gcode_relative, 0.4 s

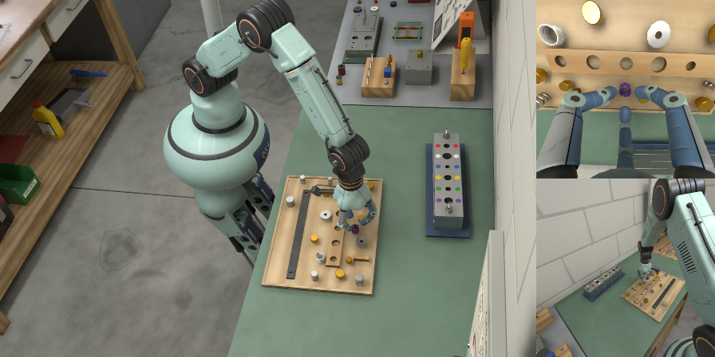R 420 -288 55, -1 0 -100, 44 90 -1, 30, tips 0 -23 146, 20 12 146, -20 11 146. Base. Camera 614 -1221 1270, -27 63 -72, 96 23 -16

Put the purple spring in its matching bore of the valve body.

G91 G1 X0.7 Y-0.8 Z-15.3 A0.5 B-0.1 C0.0 S30.4
